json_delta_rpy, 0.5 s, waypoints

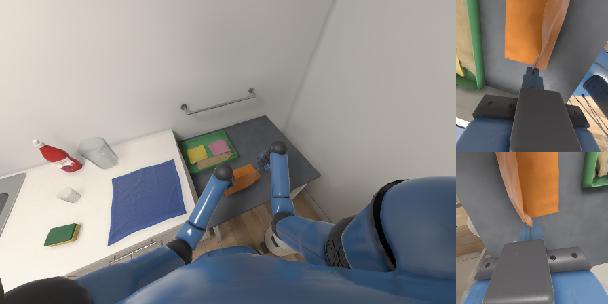R 529 -275 876, 15 18 -97, 94 28 20, 5. L 466 -64 876, 23 -6 -97, -94 -28 -20, 2. Base. Head -10 52. Camera 104 -13 1631, 60 -11 -79, -17 -98 0

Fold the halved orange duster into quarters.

{"right": {"position": {"x": 33.9, "y": 10.3, "z": -18.3}, "rotation": {"roll": -2.6, "pitch": 7.5, "yaw": -0.2}, "grip": 0.05}, "left": {"position": {"x": 33.7, "y": 10.2, "z": -18.2}, "rotation": {"roll": -2.3, "pitch": 7.5, "yaw": -0.1}, "grip": 0.04}, "base": {"forward": -0.2, "left": -0.1, "turn_left": 0.0}}
